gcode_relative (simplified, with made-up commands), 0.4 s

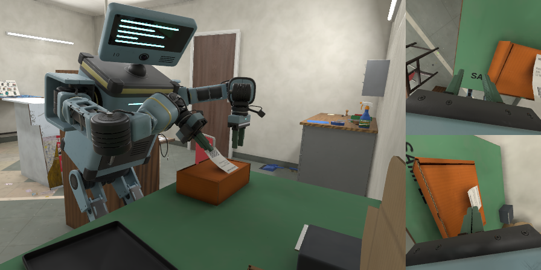R 477 8 135, 73 12 -67, 67 4 74, 0. L 488 198 122, 0 0 -100, 5 -100 0, 44. Base. Camera 962 -710 358, -57 80 -20, 81 59 4

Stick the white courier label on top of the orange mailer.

T1 G91 G1 X-15.3 Y-0.6 Z-28.4 A0.0 B0.0 C0.0 S0.0
